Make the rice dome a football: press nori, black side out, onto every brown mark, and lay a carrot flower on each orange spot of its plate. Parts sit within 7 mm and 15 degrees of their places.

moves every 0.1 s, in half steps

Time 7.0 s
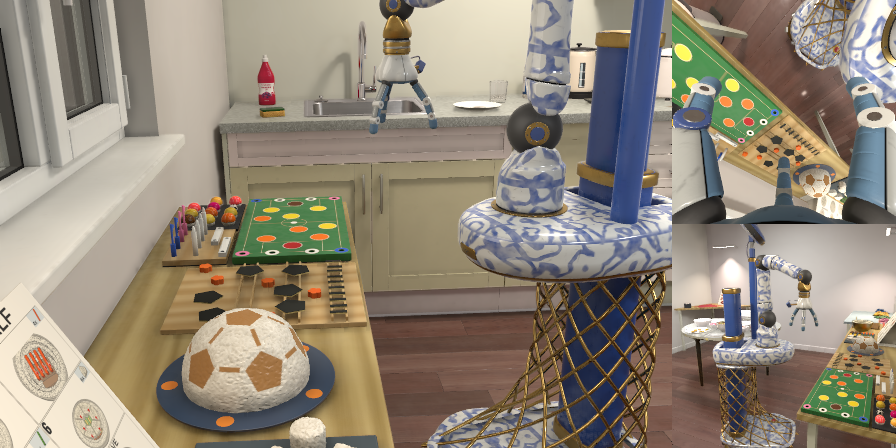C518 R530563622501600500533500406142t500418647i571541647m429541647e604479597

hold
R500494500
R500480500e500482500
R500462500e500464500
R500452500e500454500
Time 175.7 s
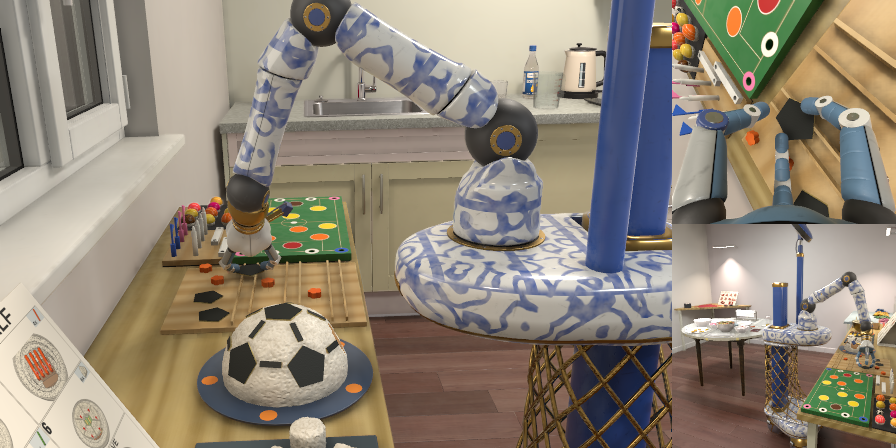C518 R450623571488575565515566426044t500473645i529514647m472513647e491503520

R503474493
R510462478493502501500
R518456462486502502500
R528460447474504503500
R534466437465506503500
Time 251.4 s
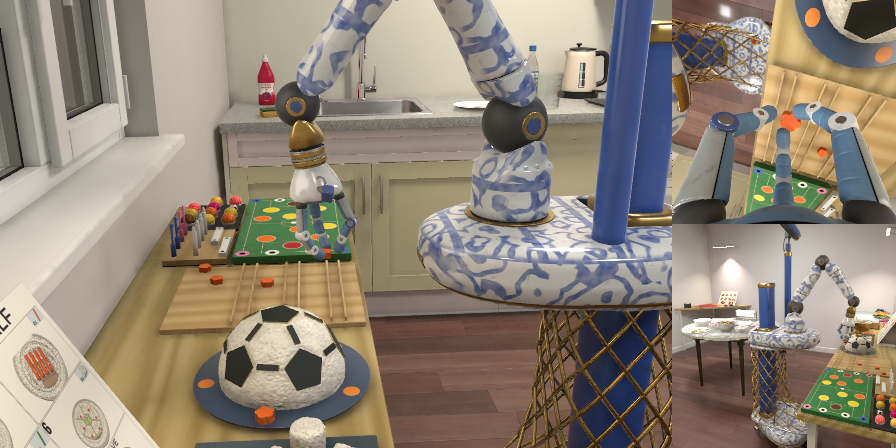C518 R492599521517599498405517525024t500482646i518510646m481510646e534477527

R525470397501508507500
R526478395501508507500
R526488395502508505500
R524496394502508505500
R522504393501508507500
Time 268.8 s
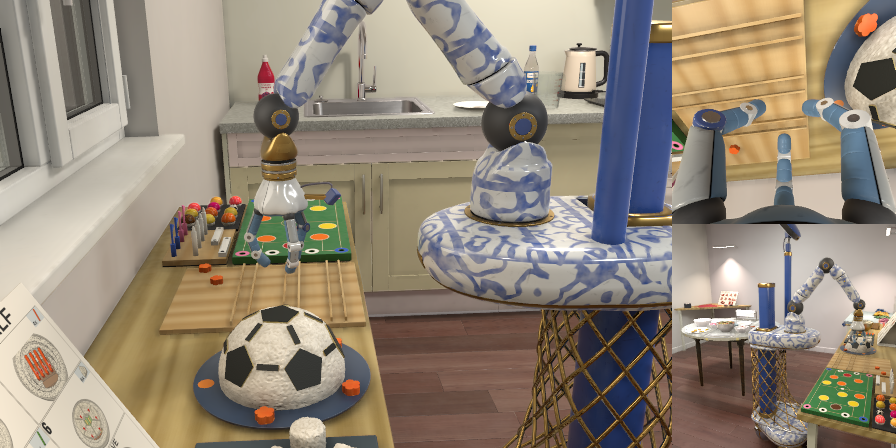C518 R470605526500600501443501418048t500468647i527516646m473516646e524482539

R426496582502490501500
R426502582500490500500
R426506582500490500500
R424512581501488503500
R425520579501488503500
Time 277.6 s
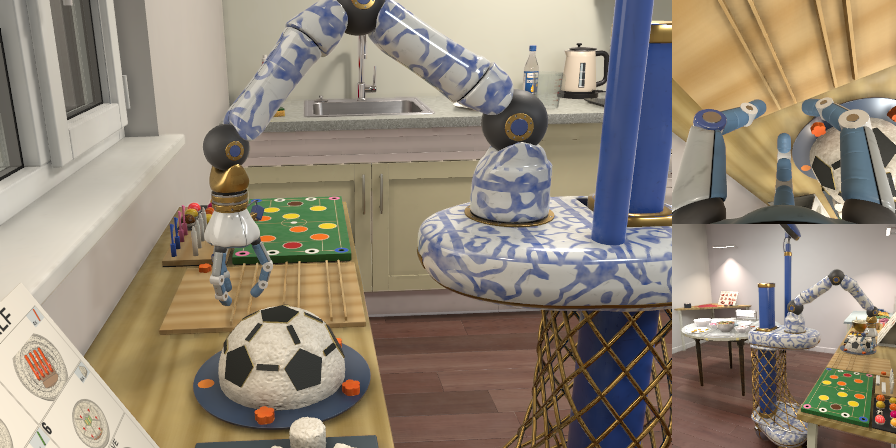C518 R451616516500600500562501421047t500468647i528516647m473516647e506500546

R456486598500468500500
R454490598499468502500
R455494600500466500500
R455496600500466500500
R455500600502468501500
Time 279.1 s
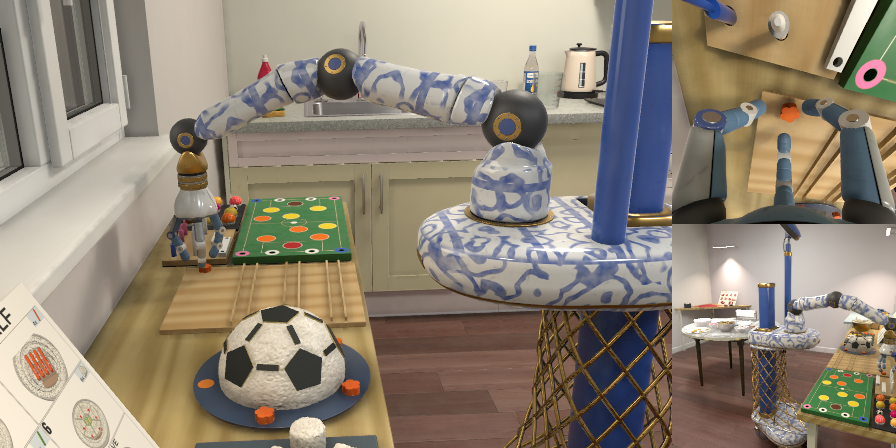C518 R423624578501600500597499477047t500468647i528516647m473516647e498531575

R500502500
hold
hold
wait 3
R499512502t500506500i494497500m505497500
R499522502t500511500i490494500m510494500
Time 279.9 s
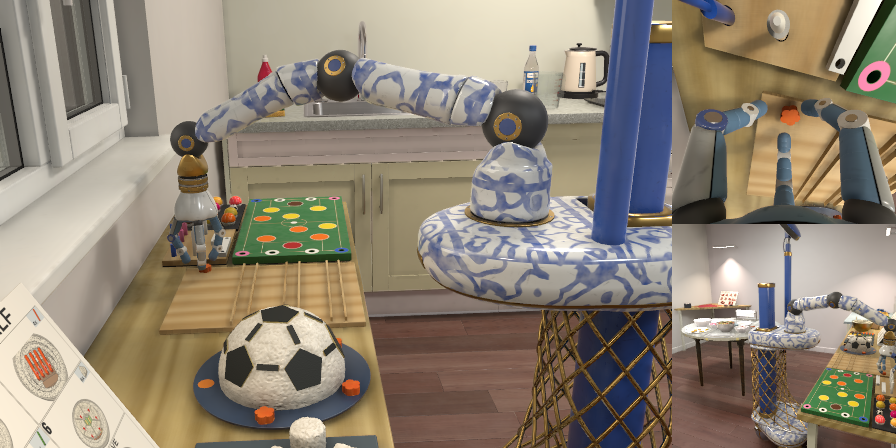C518 R423625578500600500597500477042t500472647i525514647m475515647e498531575

R499520502i492495500m508495500
Rt500504499i494497498m505497498
R500500500t500502500i498499500m502499500
Ri497499499m503499499
Rt500503499i495498498m505497498
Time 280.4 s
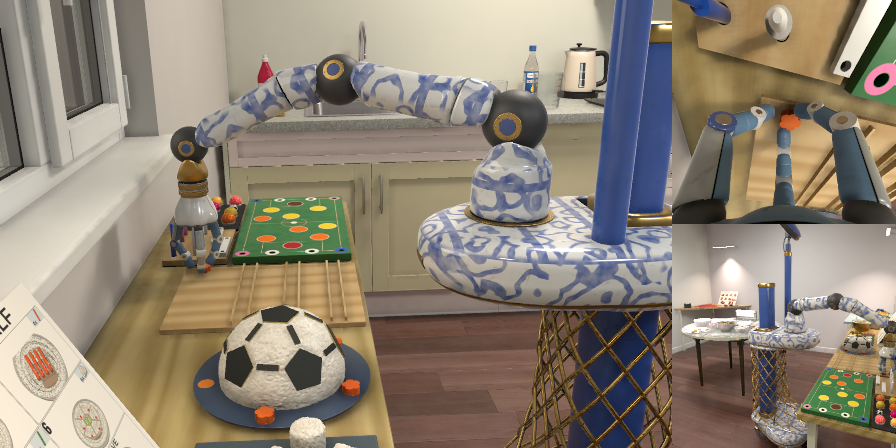C518 R423627578500600500597500477028t500479647i519511647m481511647e498533575

Rt500503499
Ri495498498
Rm505499499
hold
hold
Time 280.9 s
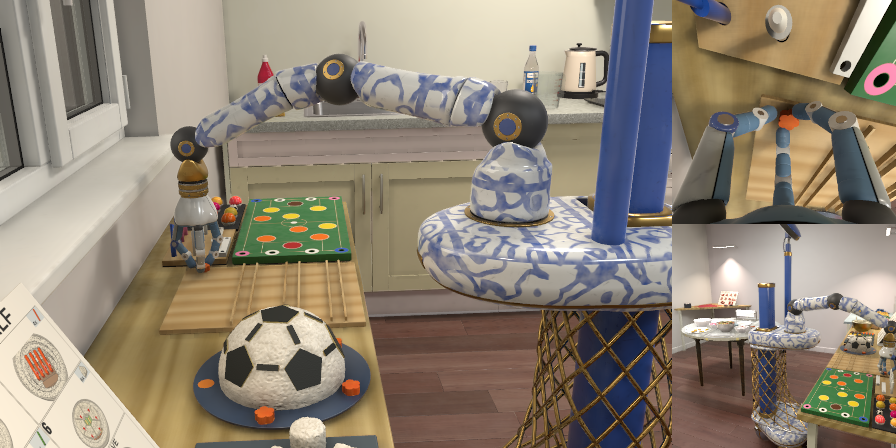C518 R423627578500600500597500477023t500482646i518509646m481509646e498533575

Ri496499499
hold
R500492500
R501482498
R502468490
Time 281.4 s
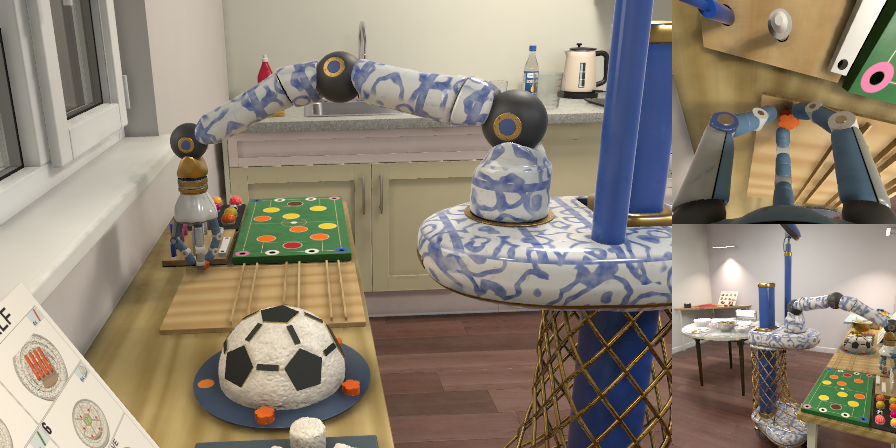C518 R423625578500600500597500477023t500482646i518509646m482509646e498532575

R504454478500498500500
R506446459500496500500
R510444436500494500500
R513450416500490500500
R515458403500488500500
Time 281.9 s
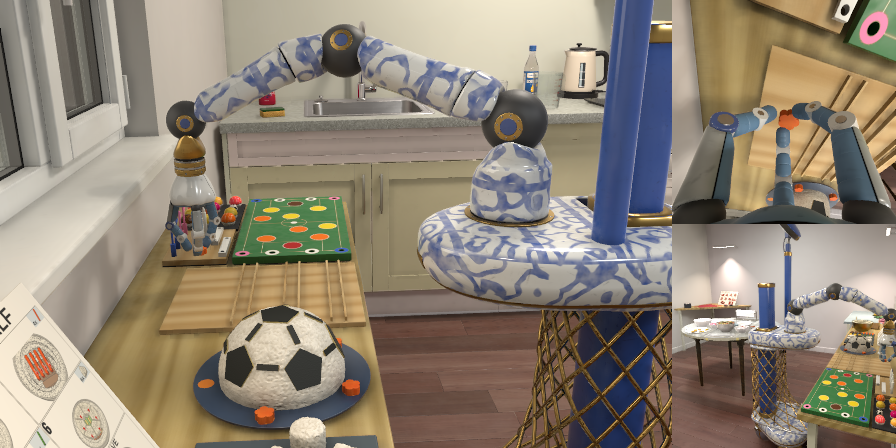C518 R425612563499600501598501483023t500482646i518509646m482509646e500520571

R516466397501488498500
R517474395499488497500
R517480393498488499500
R517484393498488499500
R518486391500488500500
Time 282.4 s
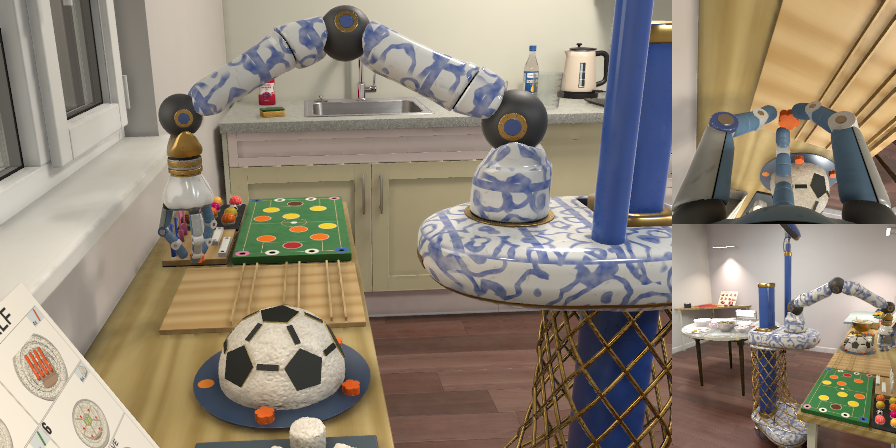C518 R429606536500600501600500493023t500482646i518509646m482509646e501511560

R518492391500488500500
R518494391498488499500
R518498391498488499500
R518502391500488500500
R520504392500488500500
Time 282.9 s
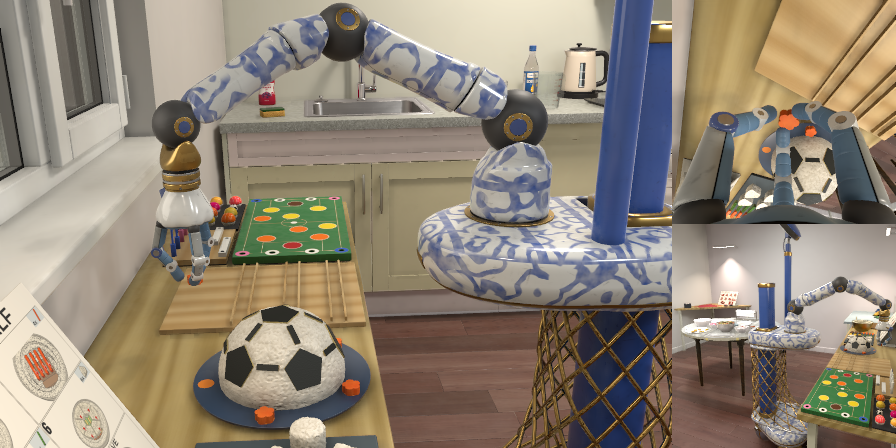C518 R434606507500600501600500504023t500482646i518509646m482509646e499510546

R519508394500488500500
R519510394498488499500
R521518395498488499500
R523524396500488500500
R522532402499490502500
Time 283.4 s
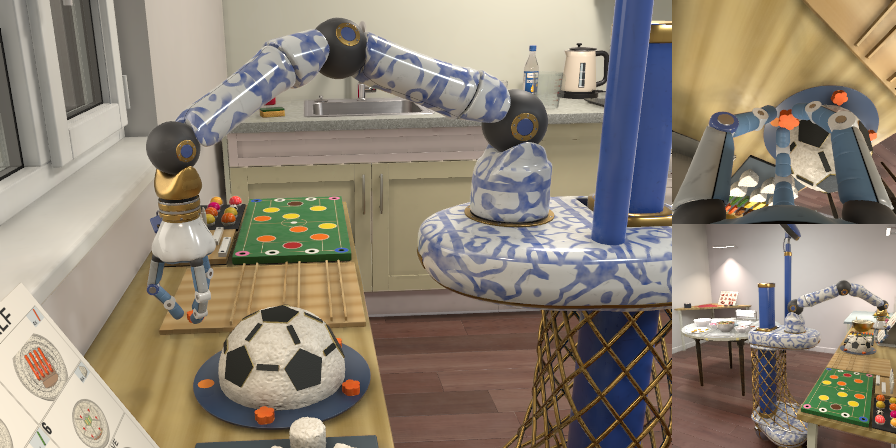C518 R439610480500600501599499515023t500482646i518509646m482509646e497516529

R521542413499490502500
R521548432
R517550455500496500500
R512544475
R508536488
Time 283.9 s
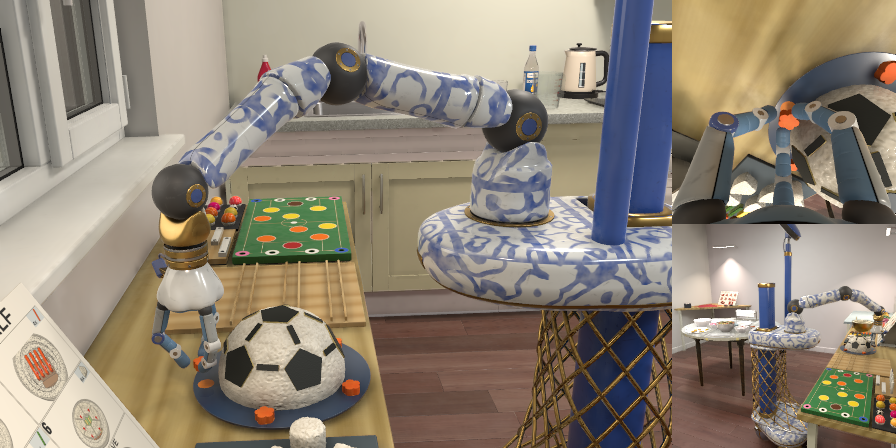C518 R444622466500600501598500519023t500482646i518509646m482509646e497525518

R505522498
R502508501
hold
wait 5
R500508500
R500516500498500499500
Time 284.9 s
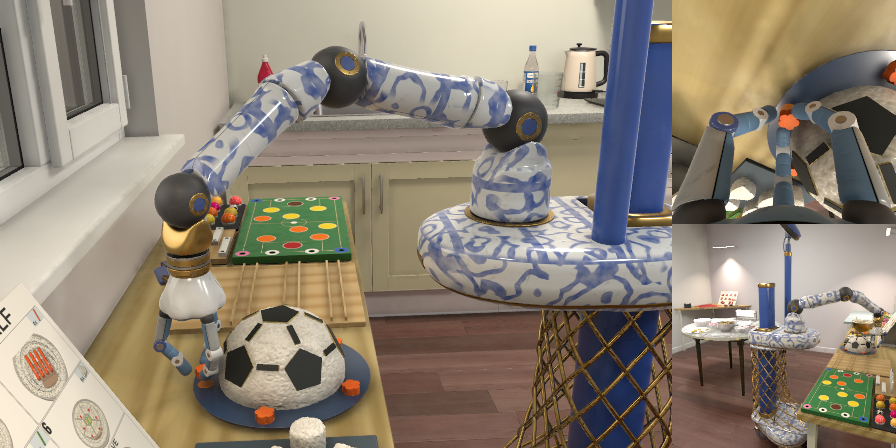C518 R444624466500600501598500519023t500482646i518509646m482509646e496527518

R499518502
R499514502
R500508500
R500504500
R500502500
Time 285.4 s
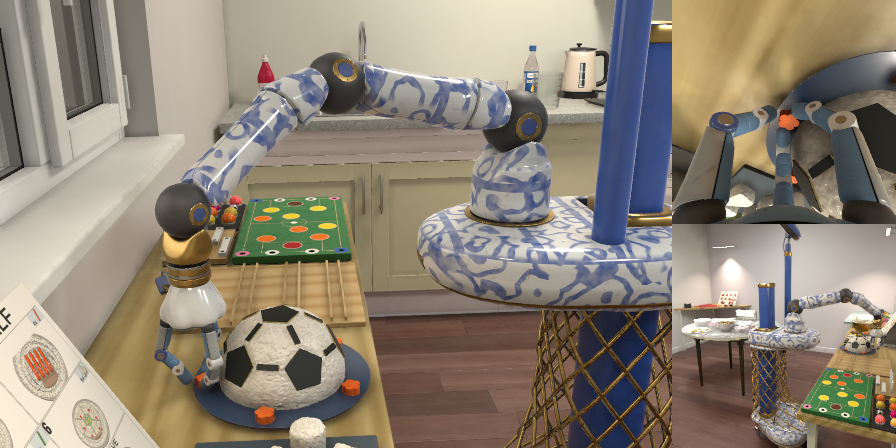C518 R444628466500600500598500519023t500482646i518509646m482509646e496529518

hold
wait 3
Rt500497500i499502499m501501499
Rt500491501i505505500m495505500
Rt500487501i509507501m491507501
Ri509506501m491506501
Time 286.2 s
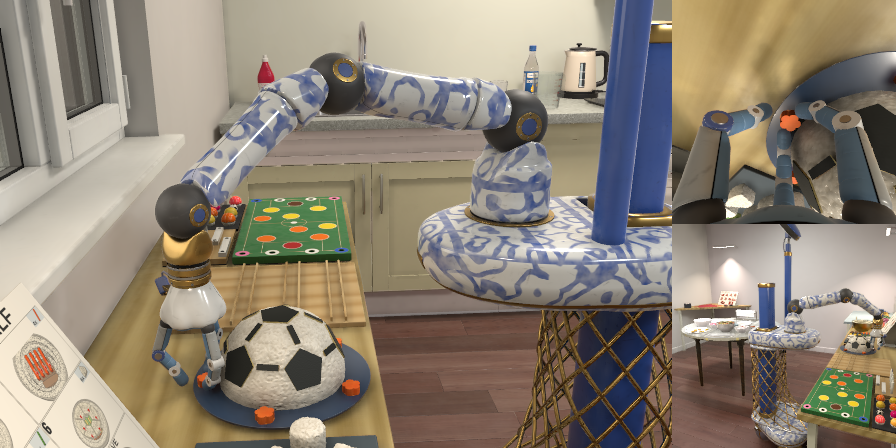C518 R444628466500600500598500519036t500474646i522513646m478513646e496529518

hold
Rt500498500i502502500
hold
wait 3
R500496500
R500490500
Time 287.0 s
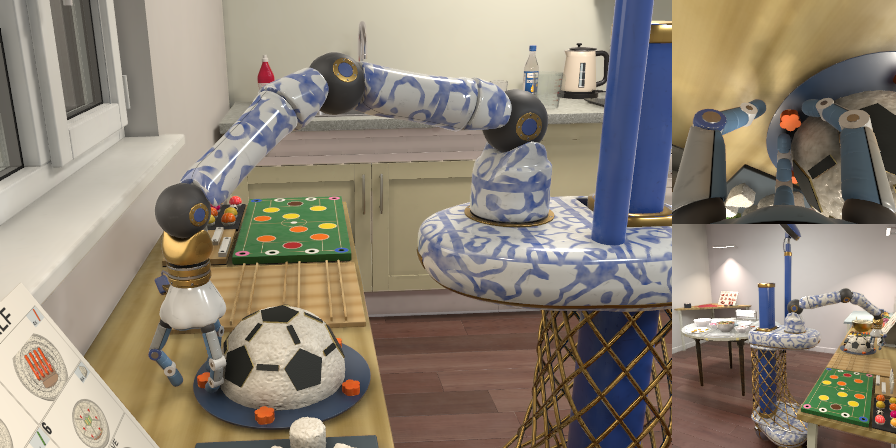C518 R444627466500600500598500519048t500468647i527516647m472516647e496529518

R499484502
R497476501
R496464500
R495450497
R496434498
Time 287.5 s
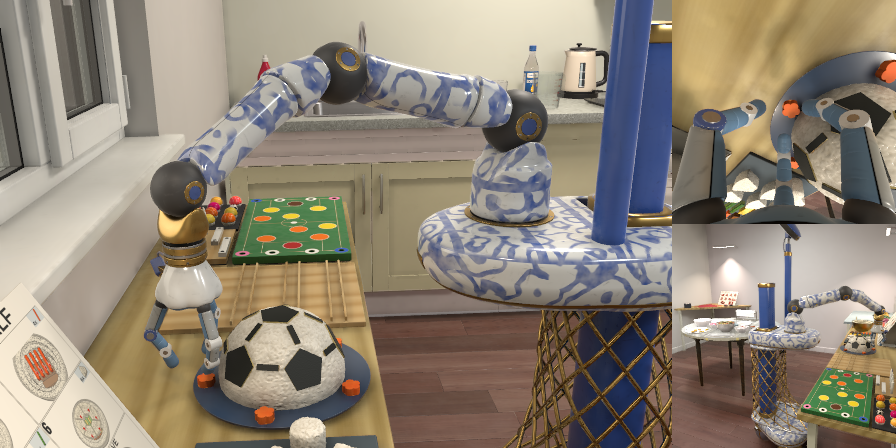C518 R443618466500600500598500519048t500468647i527516647m472516647e497525518

R497422501
R501410503
R504406500
R506410501
R504420500
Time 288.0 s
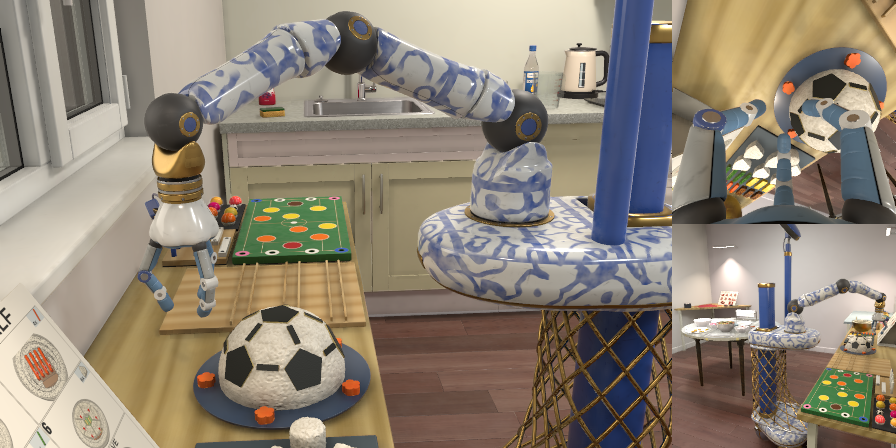C518 R443596466500600500598500519048t500468647i527516647m472516647e501514520

R504434500
R503446499
R500462500
R500474500
R500488500
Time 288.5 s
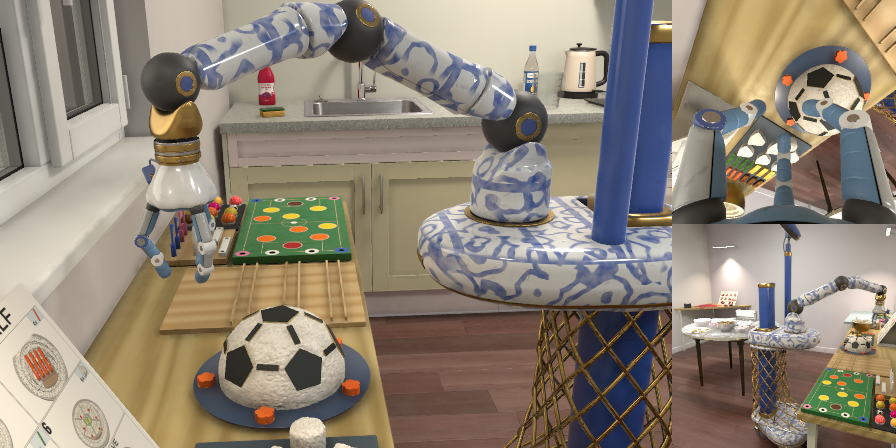C518 R444584466500600500598500519048t500468647i527516647m472516647e503509520

hold
hold
hold
hold
hold
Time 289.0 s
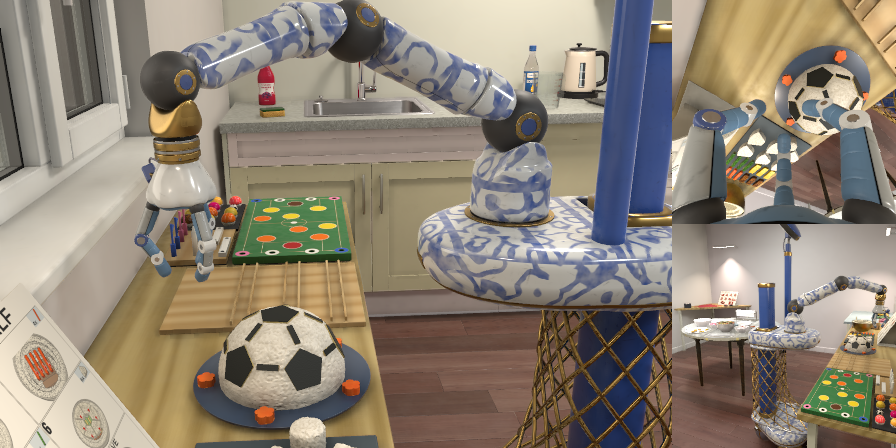C518 R444584466500600500598500519048t500468647i527516647m472516647e503509520

hold
hold
hold
hold
hold
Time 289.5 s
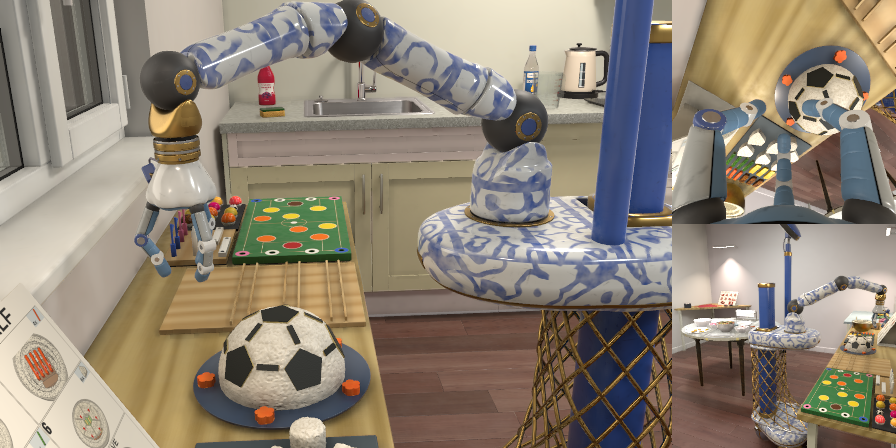C518 R444584466500600500598500519048t500468647i527516647m472516647e503509520

done
